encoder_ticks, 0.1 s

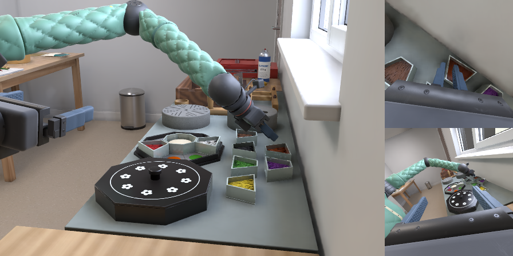R joints 25 61 -10 125 -46 51 -42, 613 -246 292, 14 99 -7, 98 -15 -12, 110. L joints 103 46 -119 97 -133 66 96, 948 361 65, 63 34 -69, 47 -88 0, 18. Torso joints 523. Camera 914 -762 437, -17 94 -30, 98 17 0
2328,2742,1930,3472,1529,2629,1567,110,3222,2573,692,3151,534,2795,3138,18,523

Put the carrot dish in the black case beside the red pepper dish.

2328,2742,1930,3472,1529,2629,1568,110,3206,2570,692,3137,524,2784,3141,18,523
